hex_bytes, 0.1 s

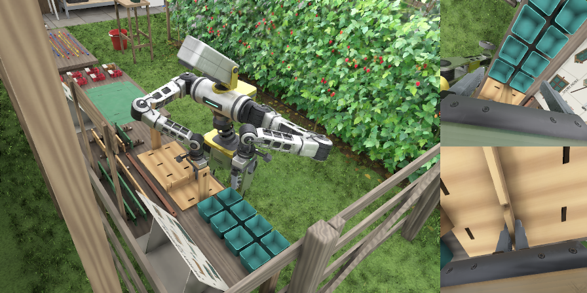R -73 1071 1144, 0 100 0, -60 0 80, 7. L 123 860 916, 0 100 0, -58 0 -81, 110. Base. Camera 1105, 2 61 79, 100 -4 0

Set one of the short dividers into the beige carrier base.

8027FD8078008137FFBDD800800800800800800000800800800
